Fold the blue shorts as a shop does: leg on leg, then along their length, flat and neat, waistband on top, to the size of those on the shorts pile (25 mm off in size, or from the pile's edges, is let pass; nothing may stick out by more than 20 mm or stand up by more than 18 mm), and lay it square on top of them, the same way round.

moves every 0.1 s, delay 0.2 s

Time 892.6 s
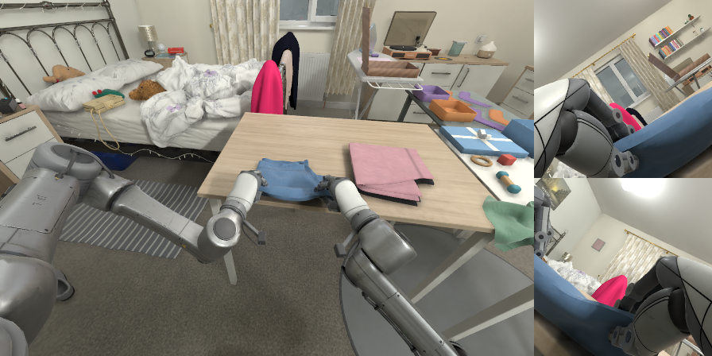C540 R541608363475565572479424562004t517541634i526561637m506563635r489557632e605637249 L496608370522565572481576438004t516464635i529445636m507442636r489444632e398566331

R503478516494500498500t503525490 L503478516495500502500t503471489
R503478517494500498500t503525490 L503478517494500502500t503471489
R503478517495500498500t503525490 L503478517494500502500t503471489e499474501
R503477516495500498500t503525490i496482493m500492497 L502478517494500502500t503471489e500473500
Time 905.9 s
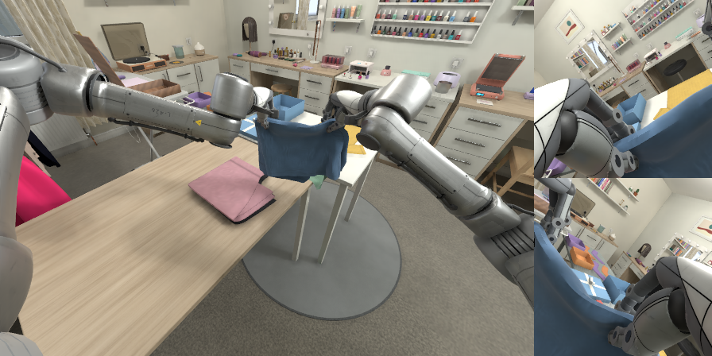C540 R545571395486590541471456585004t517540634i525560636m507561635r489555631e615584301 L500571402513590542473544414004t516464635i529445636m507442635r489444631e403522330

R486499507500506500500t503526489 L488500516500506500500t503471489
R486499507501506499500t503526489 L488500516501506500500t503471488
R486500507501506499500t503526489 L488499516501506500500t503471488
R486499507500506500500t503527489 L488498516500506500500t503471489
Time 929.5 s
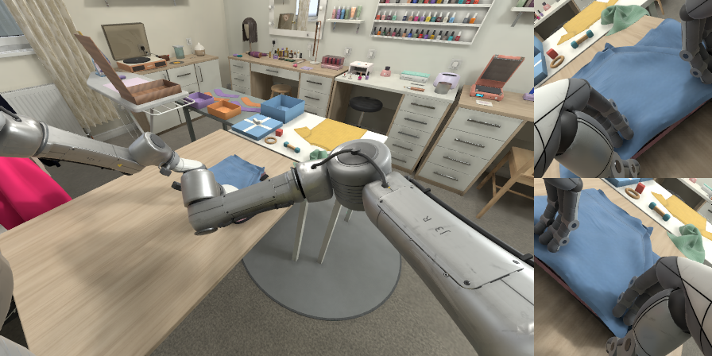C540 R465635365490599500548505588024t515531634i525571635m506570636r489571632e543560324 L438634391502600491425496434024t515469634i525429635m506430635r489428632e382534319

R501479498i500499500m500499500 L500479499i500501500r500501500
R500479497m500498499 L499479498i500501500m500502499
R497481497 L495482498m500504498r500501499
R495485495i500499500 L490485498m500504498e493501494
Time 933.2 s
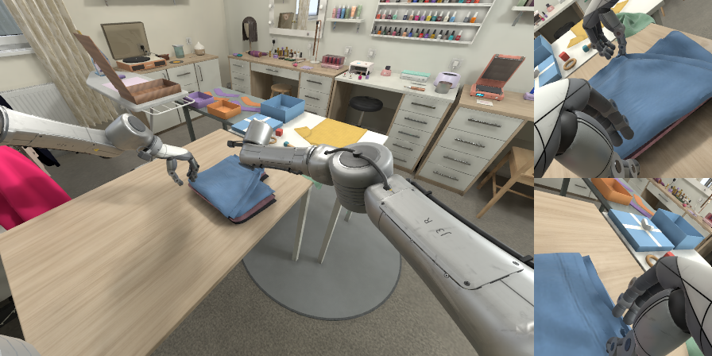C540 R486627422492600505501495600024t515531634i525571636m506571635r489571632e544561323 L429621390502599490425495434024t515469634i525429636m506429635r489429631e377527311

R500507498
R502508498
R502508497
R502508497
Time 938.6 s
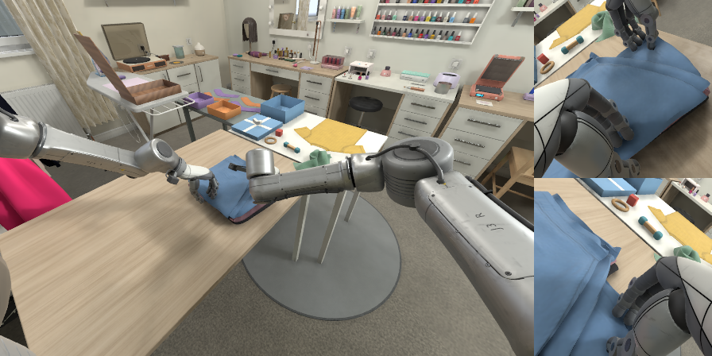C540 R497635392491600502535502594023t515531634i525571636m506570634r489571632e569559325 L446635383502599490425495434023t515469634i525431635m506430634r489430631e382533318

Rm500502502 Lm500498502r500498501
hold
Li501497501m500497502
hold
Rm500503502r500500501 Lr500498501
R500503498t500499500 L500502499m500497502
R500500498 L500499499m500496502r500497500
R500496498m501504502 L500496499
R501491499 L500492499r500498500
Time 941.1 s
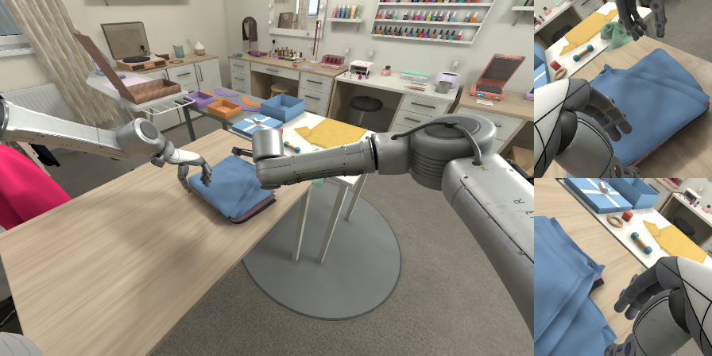C540 R502618389491600502529500596043t514521635i525580636m506580636r489581632e578547324 L441618381502600490425495434044t514479634i525419636m506419636r489418631e377523310

R529481488501487499500t498489499i500511500m500511500r500511500 L465487489501496500500t498511500i500490500m500489500r500489500
R529484488501488499500t498489499i500511500m500511500r500511500 L465490489501496500500t498511500i500490500m500489500r500489500
R529487488501489499500t498489499i500510499m500510499r500510500 L465492490502496499500t498511499i500490499m500489499r500490500
R529491488501489499500t498489500i500510500m500510500r500510500e530490484 L464494489502496500500t498510499i500490499m500490499r500490500
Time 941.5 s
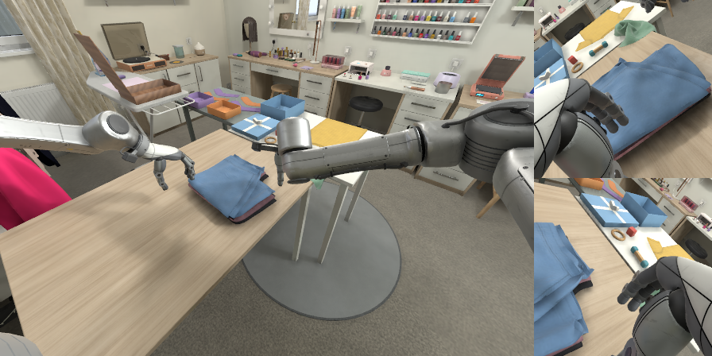C540 R513608385493600504510497599071t512508635i525595636m506595636r489595631e594540319 L426611378503600493429497429071t511493634i525405636m507405636r489404632e368523297

R528494488501490499500t498490499m500510499r500510500 L464495489501496500500t498510499i500489499m500490500r500490500
R523496490500492499500t499493499i500507499m500508500r500508500 L471497490501497500500t499507499m500493500r500493500
R517499493500495500500i500504499 L480498493
R509500496500497500500 L490499496500499500500
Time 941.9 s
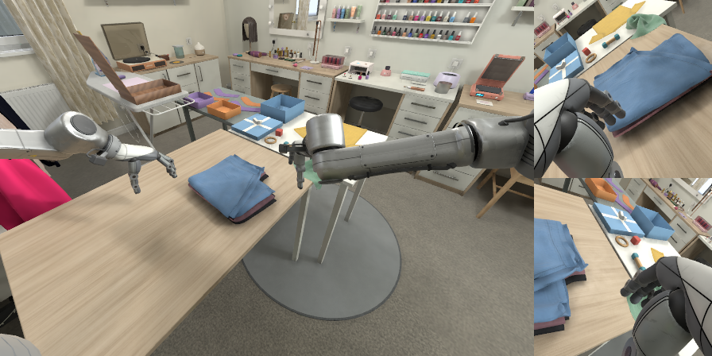C540 R524604381494600505494494600099t509493634i525608636m506608636r489609631e608536312 L411609374504600496434500425100t509507634i525391635m507391635r489391632e361524286

R504500499
hold
hold
L505500504
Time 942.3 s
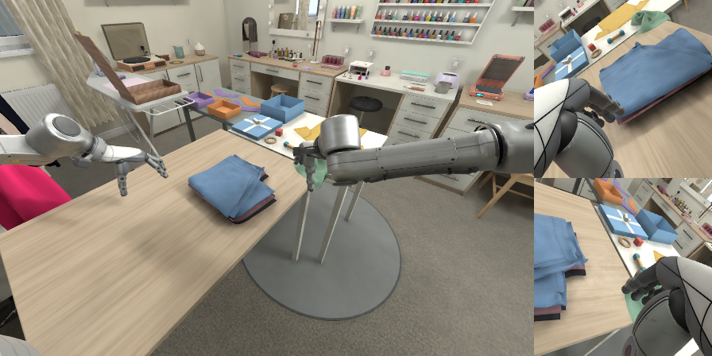C540 R529604379494600505488494599104t509489633i525612635m506613635r489613631e613536309 L405609372505600497435500424104t509510633i525387635m507388635r489387632e359525282

L509502509
R501499499 L514505516
L516508520499500499500
L518511521
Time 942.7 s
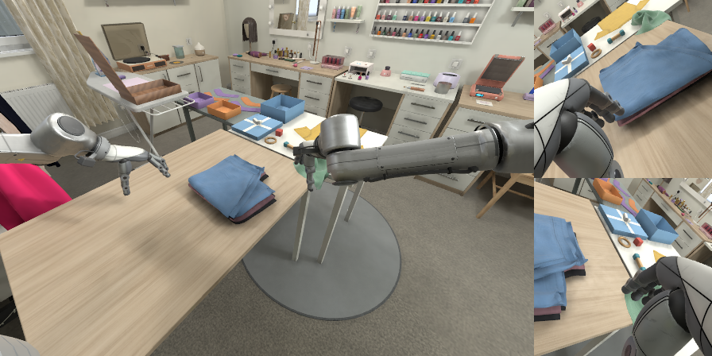C540 R529604379494600505489495599104t509489633i525612635m506613635r489613631e613536309 L407610374505600496435500424104t509510633i525387635m507388635r489387632e360525285

L517514520
L516517518500500499500
L514519516
L512522514
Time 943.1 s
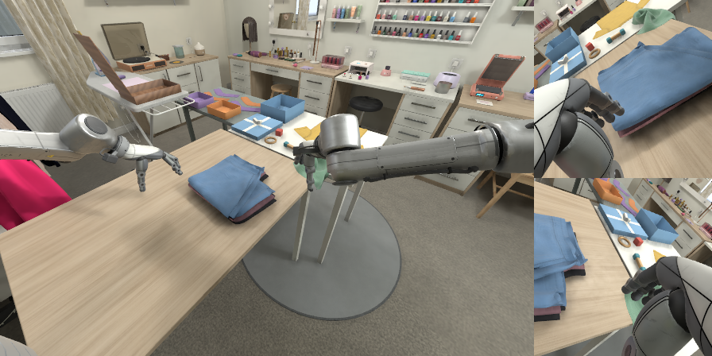C540 R529604379494600505489495599104t509489633i525612635m506613635r489613631e613536309 L413615383506600495435500424104t509510633i525387635m507388635r489387632e365527295

L511523512
L508520508
L505515504
L503512500
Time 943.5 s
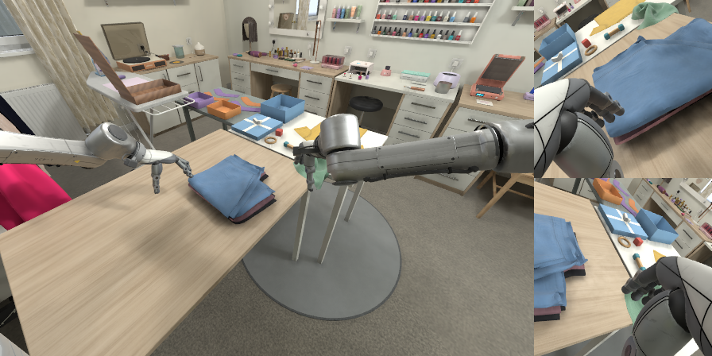C540 R529604379494600505489495599104t509489633i525612635m506613635r489613631e613536309 L418624390507600494435500424104t509510633i525387635m507388635r489387632e369533304

L502511499
L501509499
L500509499
L500508499500500500500
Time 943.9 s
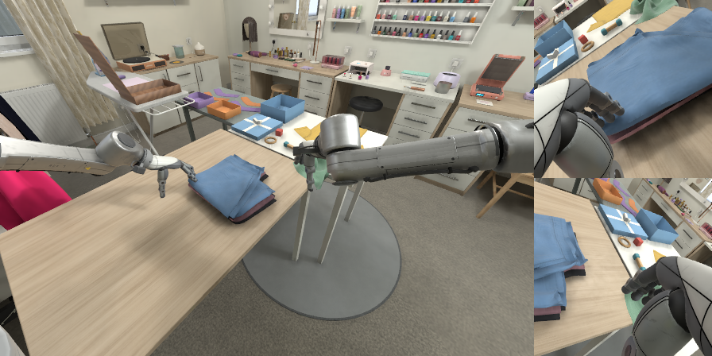C540 R529604379494600505489495599104t509489633i525612635m506613635r489613631e613536309 L420630391507600494435500424104t509510633i525387635m507388635r489387632e371538307

L501507499
L501506499
L501505499r500499499
hold
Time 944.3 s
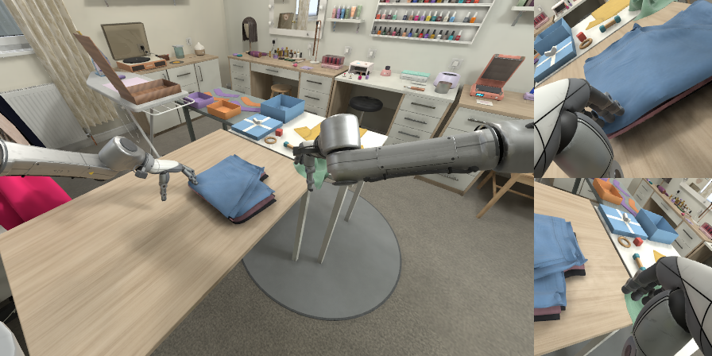C540 R529604379494600505489495599104t509489633i525612635m506613635r489613631e613536309 L420634391507600495435500424104t509510633i525387635m507387635r489387632e371540307

Lm499500501
Li499500500
hold
Lm499499501
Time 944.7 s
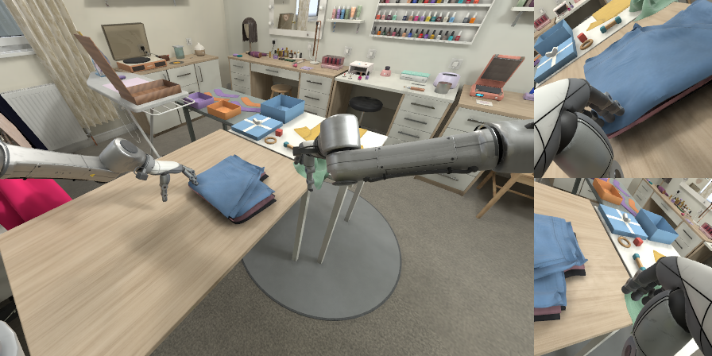C540 R529604379494600505489495599104t509489633i525612635m506613635r489613631e612536309 L420635392507600496435502424104t509510633i525387635m507388635r489387631e370541308

Li500501500
Lm499499501
hold
Lm499499501r499499500
L500498499
L500493499
L501485499r500499501
L502479497m499500500
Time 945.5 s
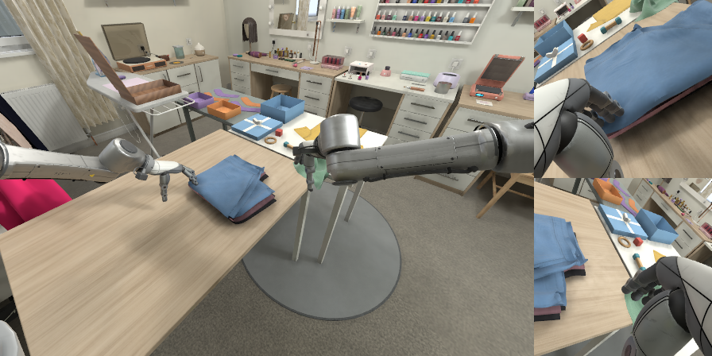C540 R529604379494600505489495599104t509489633i525612635m506613635r489613631e612536309 L420634392508600496435502424104t509510633i525388635m507387636r489387631e370541307

L508481492r500501500
L513488486m500500499
L516494484i500499500m501500499
L517498484
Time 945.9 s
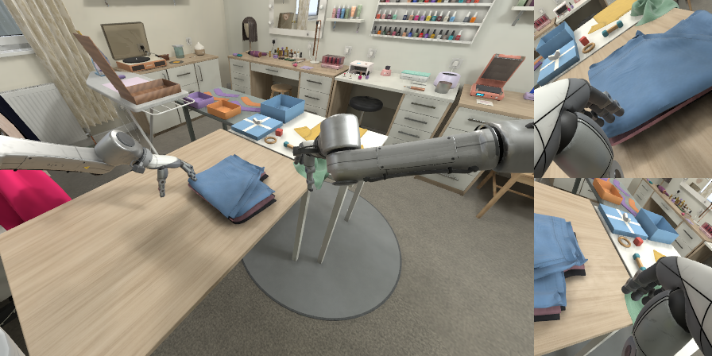C540 R529604379494600505489495599104t509489633i525612635m506613635r489613631e613536309 L421628390507600495435500424104t509510633i525388635m506387636r488386632e370536306

L516504484
L514507486
L508510491
L503510496
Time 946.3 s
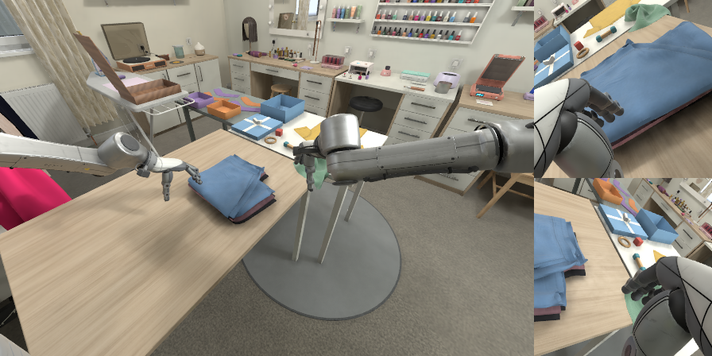C540 R529604379494600505489495599104t509489633i525612635m506613635r489613631e612536309 L427628384507600495435500424104t509510633i525387634m507387635r488387631e370532305

L501509499
L501508499
L501507499
L501506499
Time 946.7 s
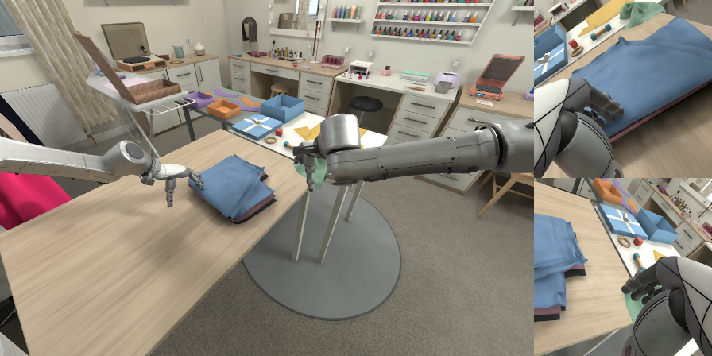C540 R529604379494600505489495599104t509489633i525612635m506613635r489613631e612536309 L429632382507600494435500424104t509510633i525387635m507387635r488387631e370534306

L501504499
L500504499
hold
Lm499500501r501500500
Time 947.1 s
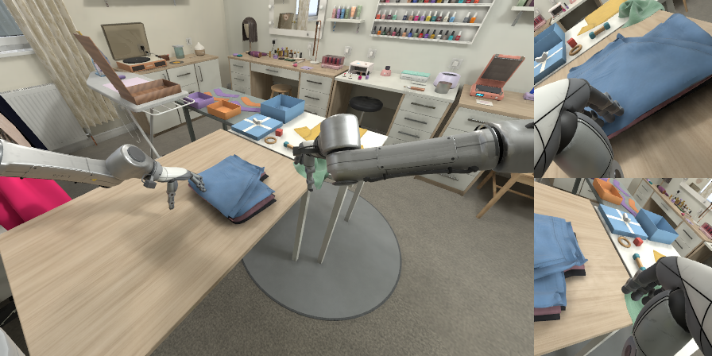C540 R529604379494600505489495599104t509489633i525612635m506613635r489613631e612536309 L429635382507600495435501424104t509510633i525387635m507387635r488387631e370537306

hold
hold
Lm499500501
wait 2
L500495498
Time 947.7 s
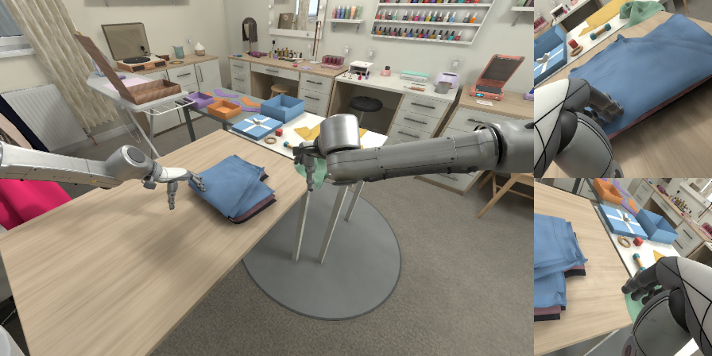C540 R529604379494600505489495599104t509489633i525612635m506613635r489613631e612536309 L429635383507600496435502424104t509510633i525387635m507388635r489387631e370537306

L500486498
L500474499m499500501
L498466499
L489465499m500500499
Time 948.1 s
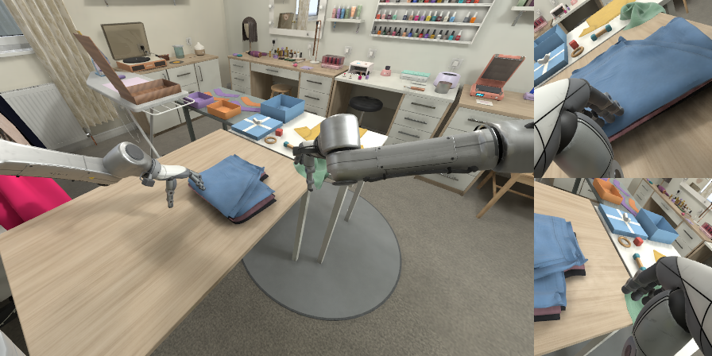C540 R529604379494600505489495599104t509489633i525612635m506613635r489613631e612536309 L429631382507600495435501424104t509510633i525387635m506387636r489387631e370535305

L479470499
L472477500
L469481500
L467484500500499500500
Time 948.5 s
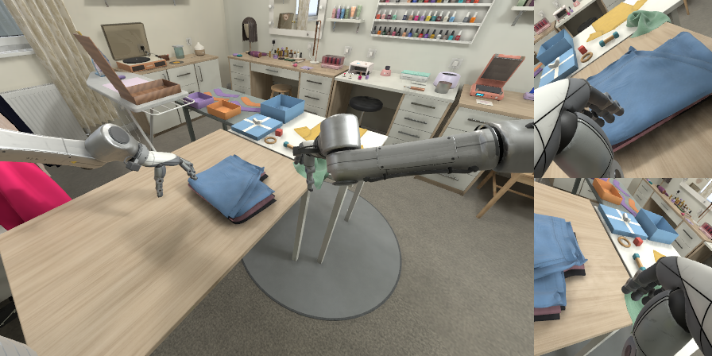C540 R529604379494600505489495599104t509489633i525612635m506613635r489613631e612536309 L423618382507600495435500424104t509510633i525387635m506388635r489387631e368528300

L466485500500498501500
L466487500501497502500
L465488500501497502500
L464491500501497501500
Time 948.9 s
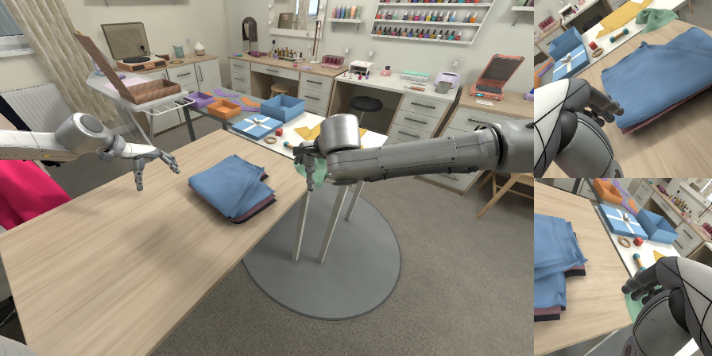C540 R529604379494600505489495599104t509489633i525612635m506613635r489613631e613536309 L409612383506600495436500423104t509510633i525387635m506387635r489387631e364527293

L466493500501497501500e497499494
L472495499
L480496499500499501500
L490499499500499501500
